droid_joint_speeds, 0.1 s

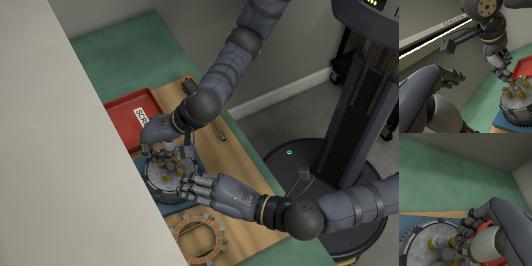R joints 25 10 -18 91 -19 -101 69, 571 -264 114, 1 1 -100, 49 -87 0, 10, tips 14 35 125, 24 60 126, 6 59 126, -10 40 66, -21 39 59. L joints 45 10 -46 63 103 -45 -71, 611 -90 185, 15 -60 -78, -19 76 -62, 96, tips 15 12 123, 21 -106 124, 4 -106 125, -13 -107 122, -28 -104 102. Torso joints 858. Base. Camera 999 203 1117, -44 -36 -82, -63 78 0

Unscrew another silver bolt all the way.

[-0.21, 0.33, -0.07, 0.36, 0.53, 0.49, -0.65, 1.00, 0.003, 0.049, -0.017, 0.000, 0.000, 0.000, 0.000, 0.000, 0.000, 0.000, 0.001, -0.010, 0.000, 0.000, 0.000, 0.00, 0.00, 0.00, -0.01, 0.00, 0.00, 0.00, 0.00, 0.000, 0.000, 0.000, 0.000, 0.000, 0.000, 0.000, 0.000, 0.000, 0.000, 0.000, 0.000, 0.000, 0.000, 0.000, 0.000, 0.000, 0.000, 0.00]
